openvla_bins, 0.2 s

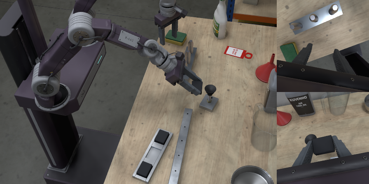R 231 -23 1517, 75 52 42, -17 75 -63, 53. L 133 -239 1715, 7 65 76, -78 51 -36, 59. Camera 1321, -7 -65 -76

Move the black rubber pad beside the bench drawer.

99 122 148 129 134 135 110 128 128 128 128 128 128 137
